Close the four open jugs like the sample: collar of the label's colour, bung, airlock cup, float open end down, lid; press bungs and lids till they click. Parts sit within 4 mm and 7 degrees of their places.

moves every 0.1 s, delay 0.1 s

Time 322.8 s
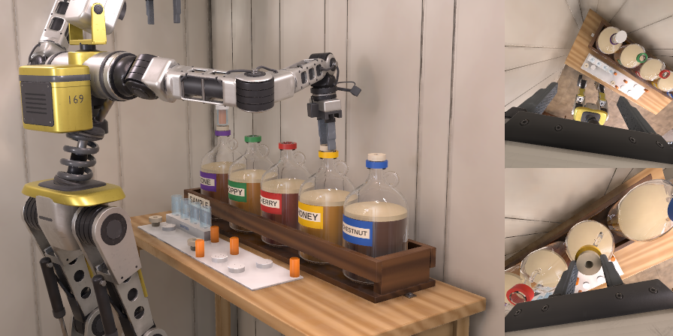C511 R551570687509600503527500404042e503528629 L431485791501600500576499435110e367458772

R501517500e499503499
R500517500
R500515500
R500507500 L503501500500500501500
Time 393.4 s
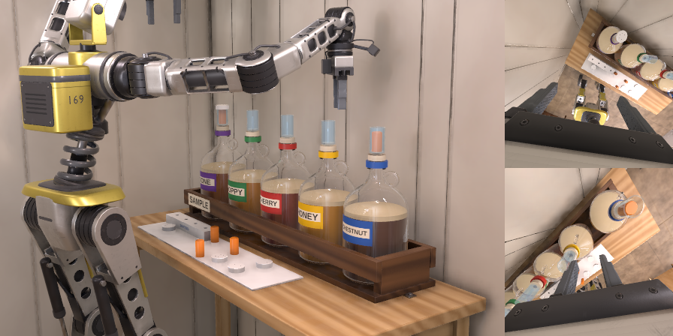C511 R552543675501600499509499400040e503518630 L431485791500600500576500435110e368458771

R459515529501494501500
R460519528500494501500
R460523526500494501500
R461527525501494501500
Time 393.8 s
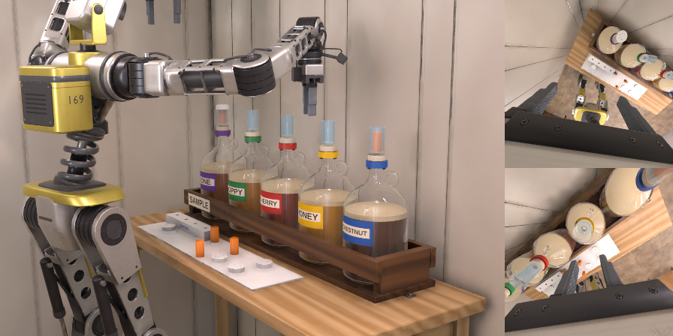C511 R536549686501600499517499401040e502519628 L431485791500600500576500435110e368458771

R462529523501494501500
R463531521500493501500
R465534520500493501500
R466536518501493500500
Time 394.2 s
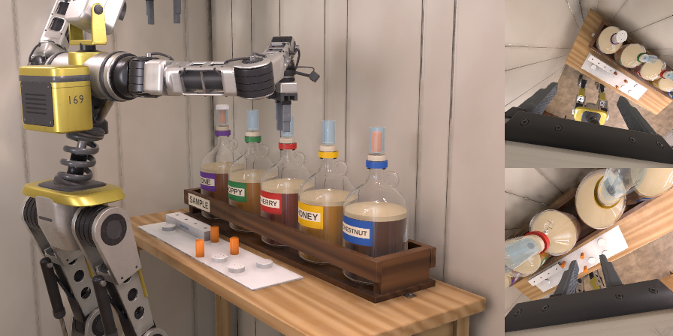C511 R519561696500600499526499404040e503521628 L431485791500600500576500435110e368458771

R468538516501494500500
R469540514501494501500
R471542511500494501500e505506511
R473543509500494500500e505507512
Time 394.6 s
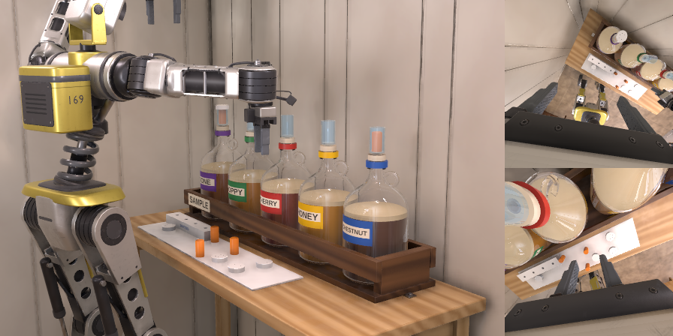C511 R504581704500600500537500407040e505525633 L431485791500600500576500435110e368458771

R476544508501494500500e504512512
R477546505501494500500e502518512
R480547503500494500500e502518512
R483549500500495500500e501518511
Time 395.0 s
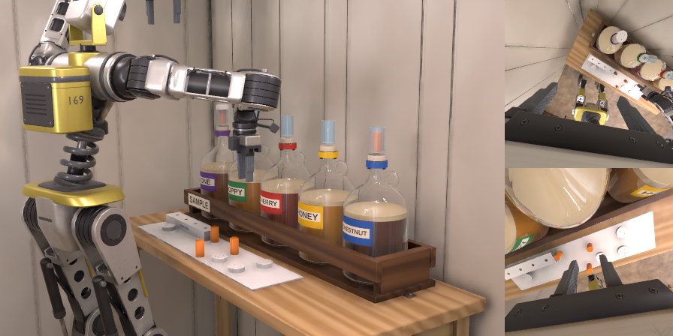C511 R494598707500600500544500410040e506530637 L431485791500600500576500435110e368458771

R486549497500495500500e500518509
R489548494501496500500e498517507
R493544493501496500500e498515506
R496535493500496500500
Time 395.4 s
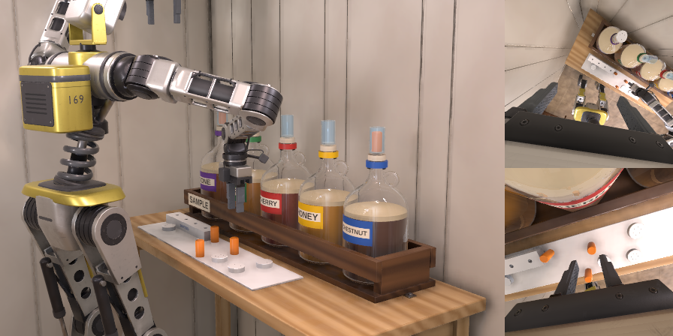C511 R487622706500600500551500414040e506539642 L431485791500600500576500435110e368458771

R498525494500497500500
R499513497
hold
hold
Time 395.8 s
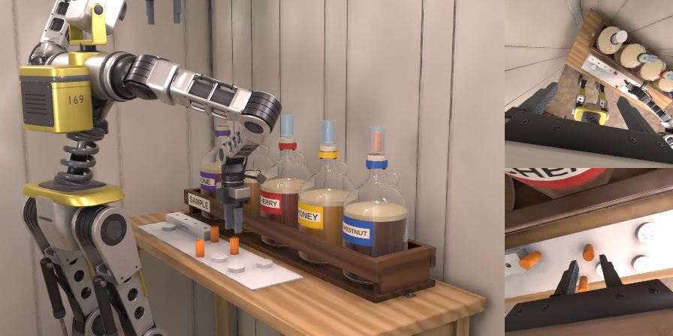C511 R486631704500600500554500416040e505542643 L431485791500600500576500435110e368458771

R500509500
R500517500
R499517500
R500511500
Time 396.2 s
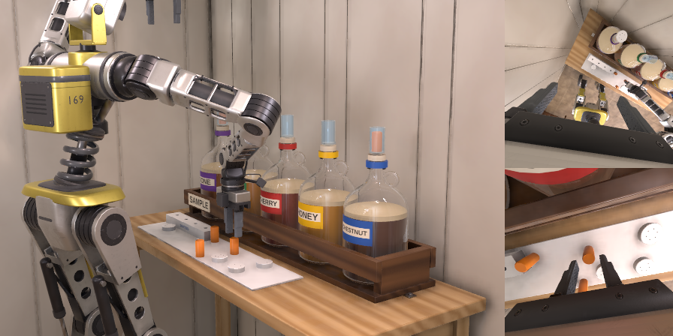C511 R486636704500600500554500416040e505545645 L431485791500600500576500435110e368458771

R500506500
R500502500
hold
hold
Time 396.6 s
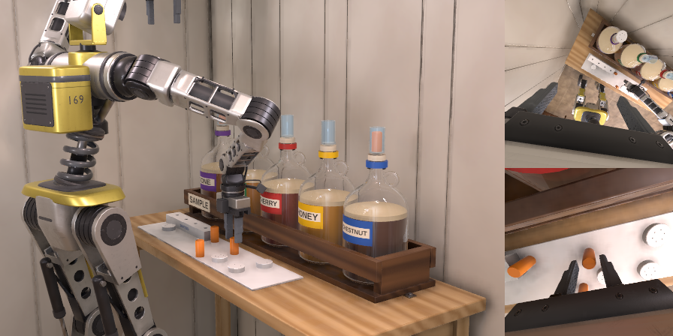C511 R486638704500600500554500416040e505545645 L431485791500600500576500435110e368458771

R500500500500500500475
hold
hold
hold
R500495500
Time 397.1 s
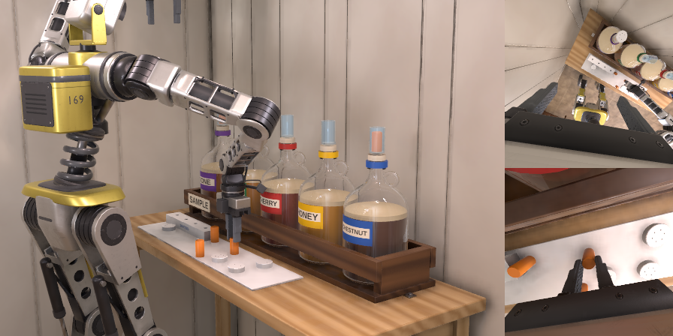C511 R486638704500600500554500416023e505545645 L431485791500600500576500435110e368458771

R500485501
R501473502
R503462504500499500500
R504455506
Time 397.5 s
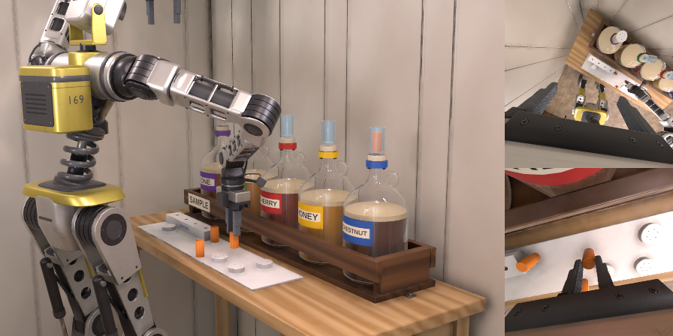C511 R487632704500600500554500416023e505543643 L431485791500600500576500435110e368458771

R504451506
R505450505499499500500
R505450506499498500500e503481495
R506450506e503480498
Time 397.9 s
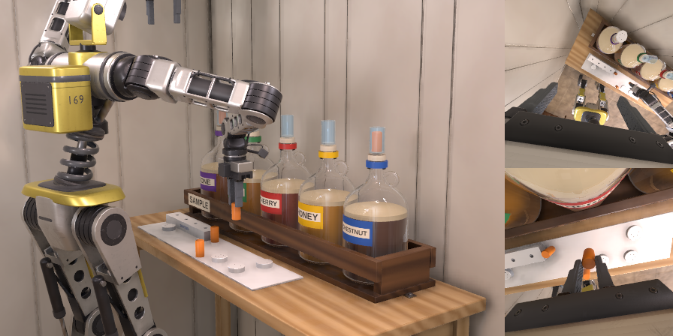C511 R488611706500600500555500417023e506535640 L431485791500600500576500435110e368458771

R508449506500499500500e501485498
R508450507500498500500e502486500
R509451507e503486504
R511450507499499500500
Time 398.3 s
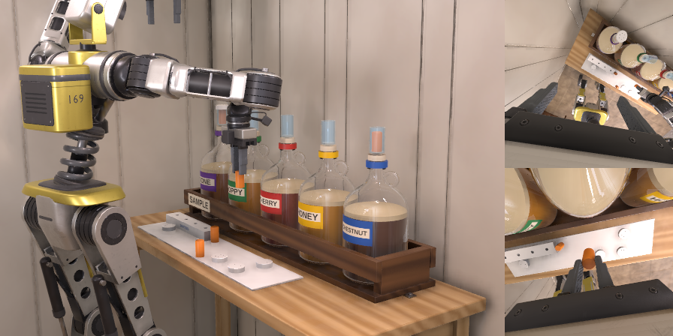C511 R491588709500600500557500418023e507527639 L431485791500600500576500435110e368458771

R512450507499498501500
R513451508
R515452509500499500500
R518453510500499500500
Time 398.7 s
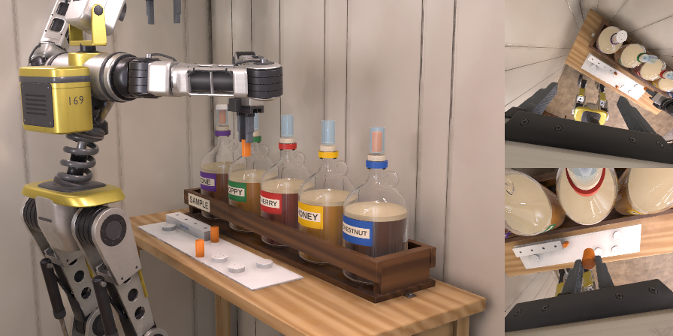C511 R497566712500600500559500419023e508522642 L431485791500600500576500435110e368459771

R521455511500498500500
R524458512e503482519
R529462514500499499500e501474518
R534471516500499499500e500473518
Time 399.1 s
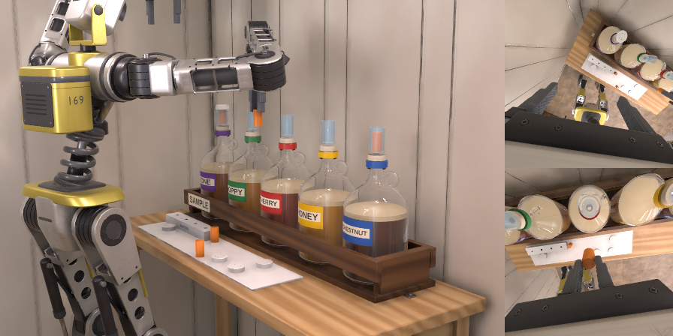C511 R506546717499600500561500421023e510516649 L431485791500600500576500435110e368458771

R539483517e500481519
R537495516500499499500e500490517
R528504512
R517506507
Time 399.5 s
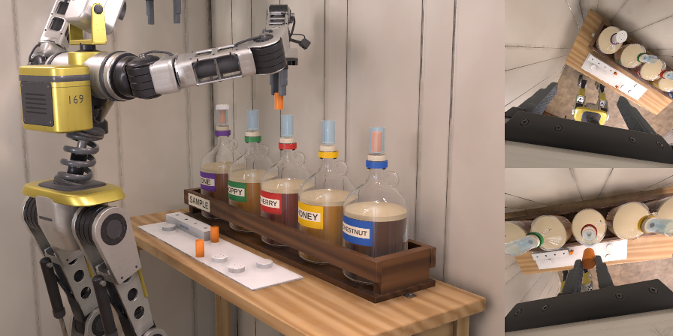C511 R521538724499600499562500422023e510508657 L431485791500600500576500435110e368458771

R507505503
hold
R500501500
hold
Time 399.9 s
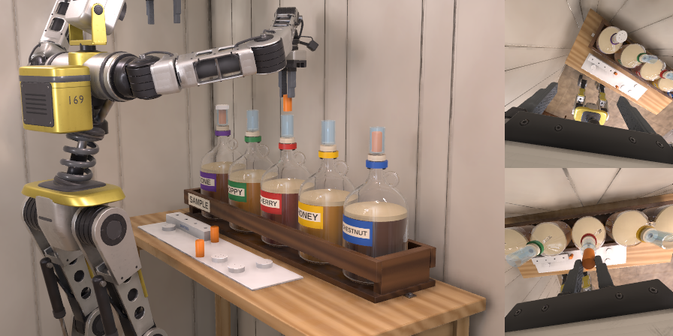C511 R526539726500600500562500422023e510508660 L431485791500600500576500435110e368458771

R500503500
R500508500
R499513500
R499517500
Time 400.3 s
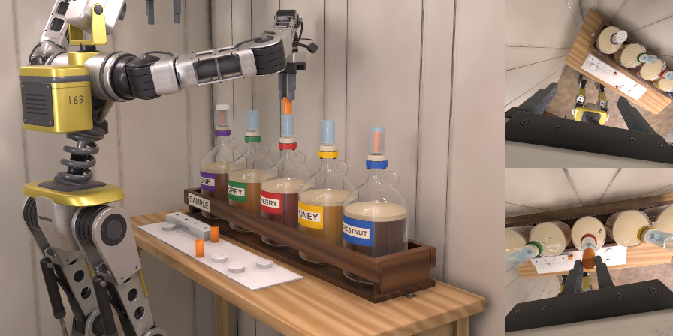C511 R526542726500600500562500422023e510509659 L431485791500600500576500435110e368458771

R500518500
R501517500
R500514500
R500510500
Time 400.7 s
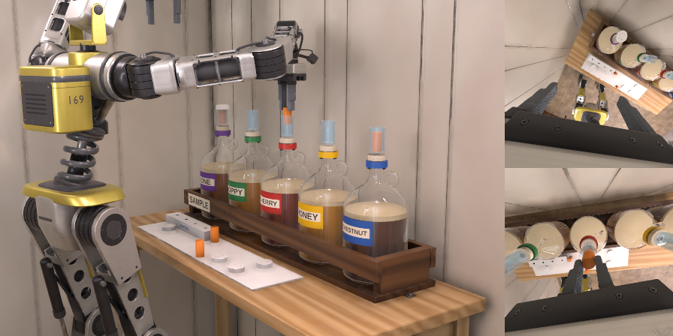C511 R526549726500600500562500422023e511512658 L431485791500600500576500435110e368458771

R500506500
hold
R500500500500500500516
hold
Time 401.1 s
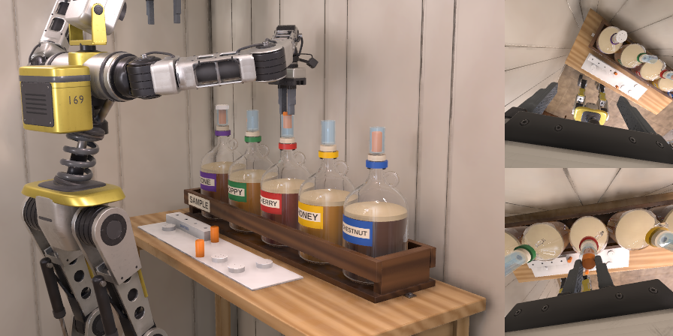C511 R525551726500600500562500422023e511513657 L431485791500600500576500435110e368458771

hold
hold
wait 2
R493495497
R484492494
